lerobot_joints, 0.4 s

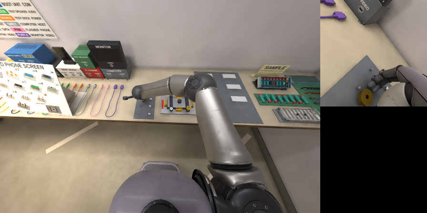R joints 102 -6 52 78 68 53 -81, 543 130 20, 0 -1 -100, 100 0 0, 34, tips 13 16 104, 20 62 105, 5 62 105, -9 34 56. Torso joints 762. Base. Head 2 58. Camera 120 3 597, 53 2 -85, 4 -100 0
{"j1.pos": 102.0, "j2.pos": -5.5, "j3.pos": 52.0, "j4.pos": 77.9, "j5.pos": 67.9, "j6.pos": 53.3, "j7.pos": -80.6, "grip.pos": 42, "thumb_x.pos": 12.5, "thumb_y.pos": 15.8, "thumb_z.pos": 104.5, "index_x.pos": 19.9, "index_y.pos": 62.3, "index_z.pos": 105.2, "middle_x.pos": 5.5, "middle_y.pos": 62.1, "middle_z.pos": 105.3, "ring_x.pos": -8.5, "ring_y.pos": 33.9, "ring_z.pos": 55.5, "t1.pos": 762.3, "forward.pos": 0.0, "left.pos": 0.0, "turn_left.pos": 0.0, "pan.pos": 2.4, "tilt.pos": 57.9}

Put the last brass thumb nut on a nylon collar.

{"j1.pos": 101.2, "j2.pos": -5.9, "j3.pos": 51.4, "j4.pos": 77.5, "j5.pos": 67.1, "j6.pos": 52.9, "j7.pos": -80.0, "grip.pos": 26, "thumb_x.pos": 12.6, "thumb_y.pos": 22.0, "thumb_z.pos": 104.5, "index_x.pos": 19.9, "index_y.pos": 55.6, "index_z.pos": 105.2, "middle_x.pos": 5.5, "middle_y.pos": 54.3, "middle_z.pos": 105.3, "ring_x.pos": -8.6, "ring_y.pos": 33.9, "ring_z.pos": 54.9, "t1.pos": 762.4, "forward.pos": 0.0, "left.pos": 0.0, "turn_left.pos": 0.0, "pan.pos": 2.5, "tilt.pos": 57.9}
